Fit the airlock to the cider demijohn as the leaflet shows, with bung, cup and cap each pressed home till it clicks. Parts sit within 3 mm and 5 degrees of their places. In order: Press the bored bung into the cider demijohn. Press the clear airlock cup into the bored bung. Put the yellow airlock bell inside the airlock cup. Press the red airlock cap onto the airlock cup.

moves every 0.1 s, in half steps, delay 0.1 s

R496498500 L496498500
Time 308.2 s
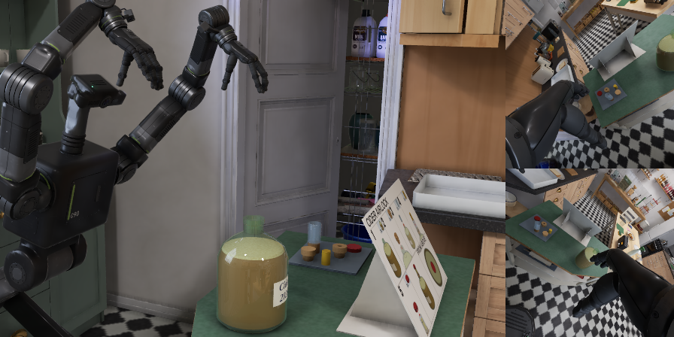C513 R426533633500600500592500460096t515488623i521606624m504606625r487607622l472604602e368535593 L491539693500600499408500540096t515512623i521394624m504394625r487393622l472396602e443548749

R495492501 L493490500e508502495
R492476502499500497500e493480503 L492474502499500497500e517498487
R489458503e492464505 L490456501e520486479
R487446502e494456506 L490444501e515474471
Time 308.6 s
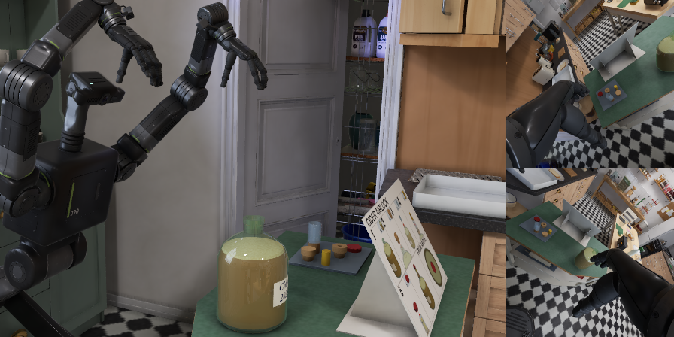C513 R425529634501600500592499460096t515488623i521606624m504606625r487607622l472604602e367531594 L490534694501600499408501540096t515512623i521394624m504394625r487393622l472396602e446547747

R493442500e499454509 L493440500e508466467
R498448499e502456508 L498448499e503464476
R501454498e500458504 L501456498e498462485
R501460498e499460502 L501460498e496462491
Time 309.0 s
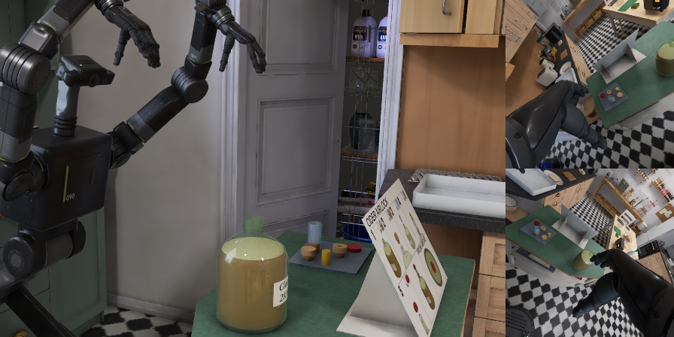C513 R425518634501600500592499460096t515488623i521606624m504606625r487607622l472604602e367521596 L489523694501600499408501540096t515512623i521394624m504394625r487393622l472396602e446539742

R501460498e500462500 L499460497e495462492
R502460497500500500500e502462501 L500460496e495462492
R502470497e500464496 L502470497500500500500e499468497
R505486496e501476491 L505486496e503482502
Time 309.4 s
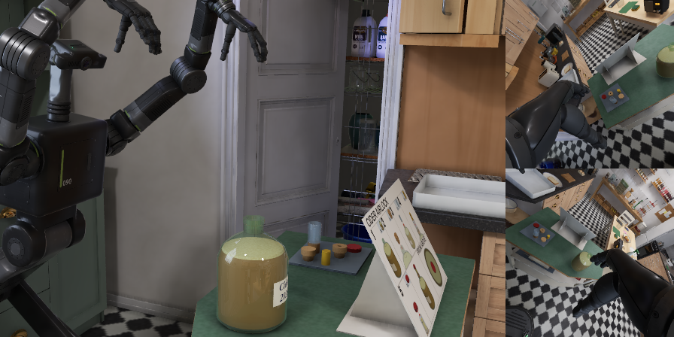C513 R425511634500600500592499460096t515488623i521606624m504606625r487607622l472604602e367515596 L490517693501600499408501540096t515512623i521394624m504394625r487393622l472396602e445533741

R502498497502500501500 L504498498502500501500
hold
R498496499500500500500 L498498499500500500500
R496494500
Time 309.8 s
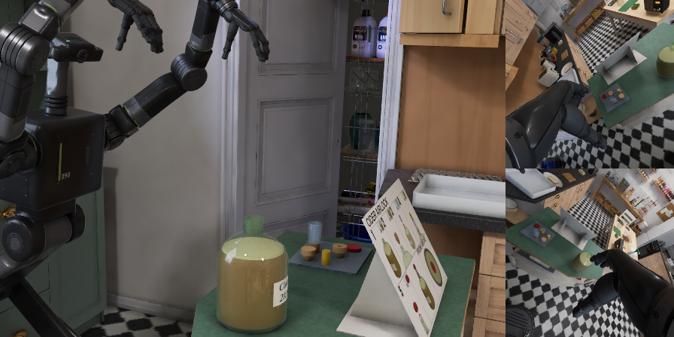C513 R427511633500600501592501461096t515488623i521606624m504606625r487607622l472604602e367513595 L491517693500600500408500540096t515512623i521394624m504394625r487393622l472396602e446531741

hold
B501500498
L496496500 B506500489
B515501473
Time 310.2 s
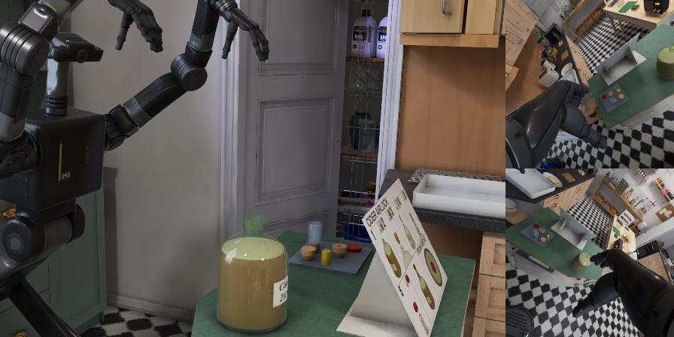C513 R426510632500600500591500459096t515488623i521606624m504606625r487607622l472604602e367513595 L491516692500600499409500541096t515512623i521394624m504394625r487393622l472396602e447531739

B525501457
B533500444
B538500434
B541500430
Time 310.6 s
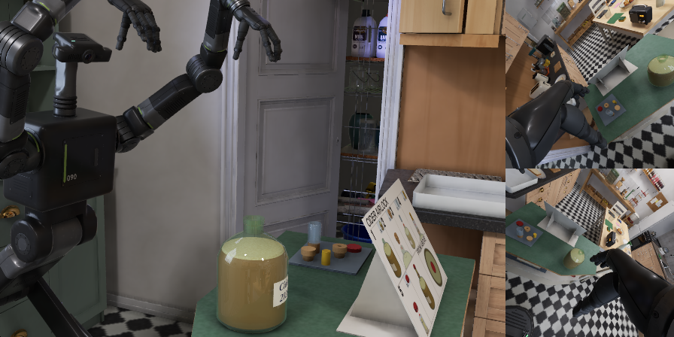C513 R429510616500600500584500446096t515488623i521606624m504606625r487607622l472604602e365513588 L503516664500600499416500554096t515512623i521394624m504394625r487393622l472396602e466531718

B541500430
B537499435
B532500443
B524500457
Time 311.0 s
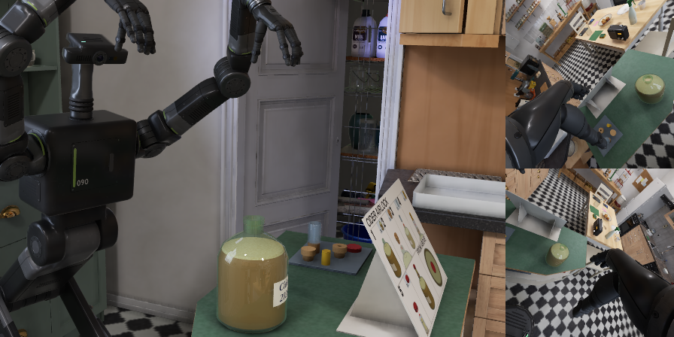C513 R429510594500600500572500431096t515488623i521606624m504606625r487607622l472604602e360513580 L511517627500600500428500569096t515512623i521394624m504394625r487393622l472396602e485531688

B515500473
B506500489
hold
hold
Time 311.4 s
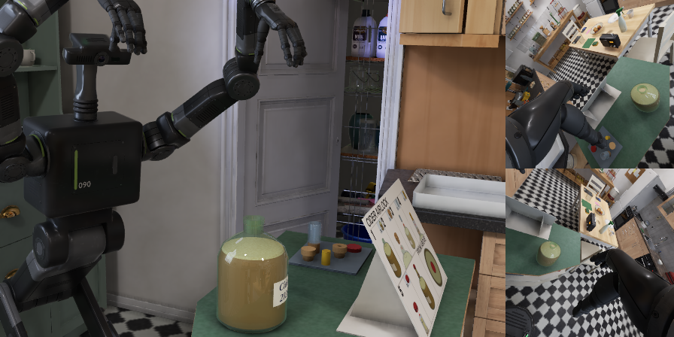C513 R428510589500600500569500427096t515488623i521606624m504606625r487607622l472604602e358512578 L510516619500600500432500573096t515512623i521394624m504394625r487393622l472396602e489531680

hold
hold
hold
hold
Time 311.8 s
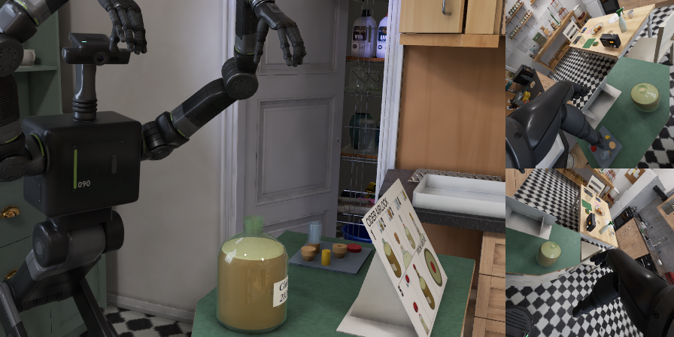C513 R428510589500600500569500427096t515488623i521606624m504606625r487607622l472604602e358513578 L511516619500600500432500573096t515512623i521394624m504394625r487393622l472396602e489531680

hold
hold
hold
hold
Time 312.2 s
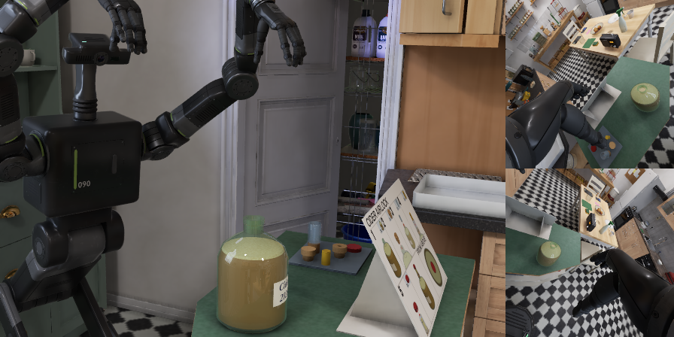C513 R428510589500600500569500427096t515488623i521606624m504606625r487607622l472604602e358512578 L511516619500600500432500573096t515512623i521394624m504394625r487393622l472396602e489531680

hold
Li501500500r500511501l500502501
Li502500500m501500500r500542494l502524507
Li502500500m502500500r502563467l506554496
